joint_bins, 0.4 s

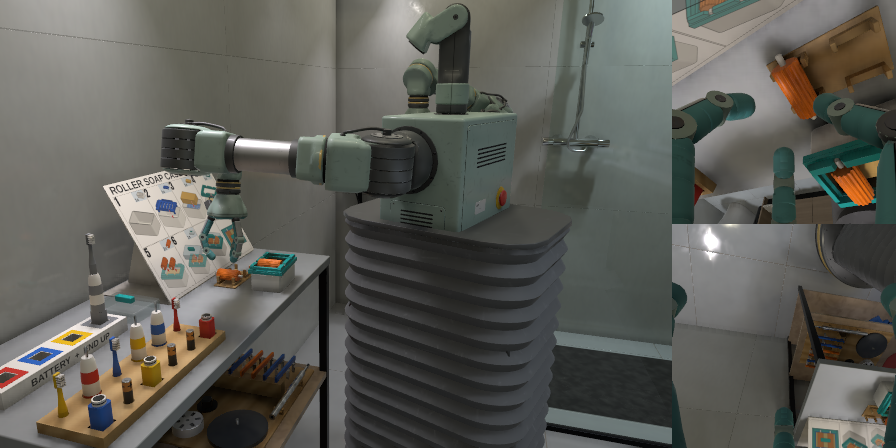R joints 115 76 -79 133 -117 143 97, 290 -348 273, 0 0 -100, 0 100 0, 142, tips 0 -82 147, 71 41 147, -71 41 147. L joints 95 32 -103 96 -123 109 -42, 506 196 80, -7 16 -98, 34 -92 -18, 50, tips 0 33 146, 28 -16 146, -28 -16 147. Torso joints 341. Base. Camera -430 970 475, 59 -77 -26, -79 -61 0

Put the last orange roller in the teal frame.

128 128 128 128 128 128 128 255 128 128 128 128 128 128 128 128 128 127 128 128 128 127 127 129 95 128 130 128 130 127 128 126 127 128 128 128 128 128
